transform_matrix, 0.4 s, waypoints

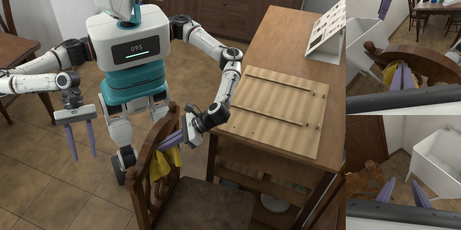R 514 -309 1035, 66 -8 -75, -13 -99 0, 52. L 528 -41 961, -23 -75 -62, -95 31 -2, 4. Base. Camera 1206 -239 1880, -64 24 -73, 37 93 -3
right matrix: 0.739 -0.131 0.660 0.514 -0.101 -0.991 -0.084 -0.309 0.666 -0.004 -0.746 1.035; gripper: 0.052
left matrix: -0.206 -0.950 -0.234 0.528 -0.585 0.312 -0.749 -0.041 0.784 -0.017 -0.620 0.961; gripper: 0.004
base: 0.000 0.000 0.000

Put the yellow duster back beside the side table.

right matrix: 0.738 -0.132 0.661 0.513 -0.101 -0.991 -0.085 -0.309 0.667 -0.004 -0.745 1.036
left matrix: -0.297 -0.877 -0.378 0.456 -0.538 0.481 -0.693 0.021 0.789 -0.003 -0.614 0.957; gripper: 0.006
